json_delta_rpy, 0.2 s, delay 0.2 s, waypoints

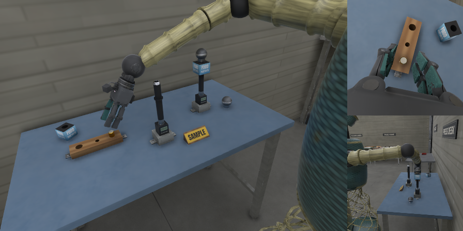R 819 131 102, 19 54 -82, 94 -33 0, 48. Base. Camera 167 455 526, 58 -62 -53, -75 -66 -6

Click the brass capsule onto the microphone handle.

{"arm": {"position": {"x": 4.6, "y": 8.0, "z": -13.2}, "rotation": {"roll": 0.1, "pitch": -0.2, "yaw": -0.8}, "grip": 0.42}, "base": {"forward": -0.2, "left": 0.0, "turn_left": 0.1}}
